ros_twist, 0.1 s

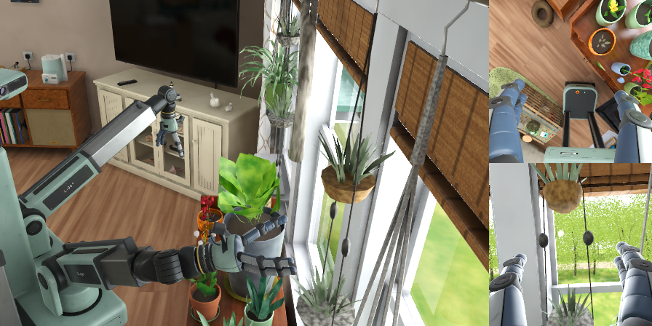R 244 -799 689, 67 -68 29, -71 -70 0, 126, tips 0 -75 146, 12 74 147, -12 74 147. L 682 169 388, 0 0 -100, 0 -100 0, 126, tips 0 75 145, 12 -74 147, -12 -74 147. Camera -333 -1221 1258, 64 60 -48, 70 -72 3

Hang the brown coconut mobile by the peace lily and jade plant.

right_twist: {linear: {x: -0.002, y: 0.004, z: 0.081}, angular: {x: 0.00, y: 0.00, z: 0.00}}
right_gripper: {position: 0.126}
right_thumb: {thumb_x: 0.000, thumb_y: 0.000, thumb_z: 0.000}
right_index: {index_x: 0.000, index_y: 0.000, index_z: 0.000}
right_middle: {middle_x: 0.000, middle_y: 0.000, middle_z: 0.000}
left_twist: {linear: {x: 0.000, y: 0.003, z: 0.086}, angular: {x: 0.00, y: 0.00, z: 0.00}}
left_gripper: {position: 0.126}
left_thumb: {thumb_x: 0.000, thumb_y: 0.000, thumb_z: 0.000}
left_index: {index_x: 0.000, index_y: 0.000, index_z: 0.000}
left_middle: {middle_x: 0.000, middle_y: 0.000, middle_z: 0.000}
